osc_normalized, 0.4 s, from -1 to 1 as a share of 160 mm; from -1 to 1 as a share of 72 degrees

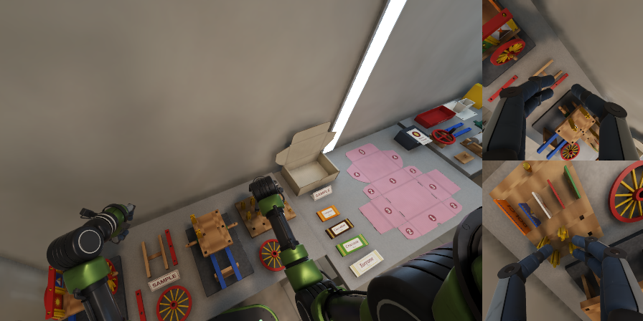R 532 -165 945, 0 0 -100, -98 19 0, 29, tips 0 -24 145, 12 22 147, -12 23 146. L 443 298 1121, 32 14 -94, 84 -50 22, 26, tips 0 22 145, 12 -20 146, -12 -21 146. Base. Head -10 51. Camera 107 -13 1793, 61 -11 -78, -17 -98 0

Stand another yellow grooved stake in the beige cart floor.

[0.008, 0.002, -0.123, 0.000, 0.000, 0.000, 0.54, 0.000, 0.000, 0.000, 0.000, 0.000, 0.000, 0.000, 0.000, 0.000, 0.000, 0.000, 0.000, 0.000, 0.000, 0.000, 0.60, 0.000, 0.000, 0.000, 0.000, 0.000, 0.000, 0.000, 0.000, 0.000, 0.000, 0.000, 0.000, 0.000, 0.000]
